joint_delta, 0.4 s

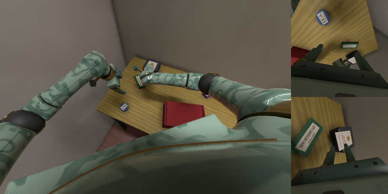R joints 52 27 -77 86 25 -90 -140, 590 -193 895, 75 -29 -59, 47 -40 79, 30. L joints 58 20 -64 98 85 -99 2, 475 9 969, 18 -32 -93, 98 -4 20, 101. Torso joints 398. Base. Camera 110 -20 1417, 47 -15 -87, -30 -95 0

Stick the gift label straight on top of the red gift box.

R520469482405479579479500
